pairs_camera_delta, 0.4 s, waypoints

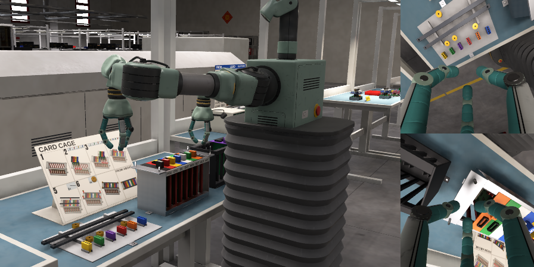R 5 30 1859, -5 98 19, -57 13 -81, 27, tips 0 -22 146, 18 11 146, -18 11 146. L -262 35 1380, -2 98 20, 56 -15 81, 34, tips 0 25 147, 21 -12 147, -22 -12 147. Base. Camera 627, 2 -98 -20

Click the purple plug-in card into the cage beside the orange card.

R: position x=+55 y=-18 z=+96 rotation rx=+0.1 ry=+0.1 rz=-0.8 grip=+3 thumb thumb_x=+0 thumb_y=-1 thumb_z=+0 index index_x=+2 index_y=+0 index_z=+1 middle middle_x=-2 middle_y=+1 middle_z=+1 | L: position x=+0 y=+0 z=+0 grip=+1 thumb thumb_x=+0 thumb_y=+0 thumb_z=+0 index index_x=+0 index_y=+0 index_z=+0 middle middle_x=+0 middle_y=+0 middle_z=+0 | base forward=+0 left=+0 turn_left=+0.0
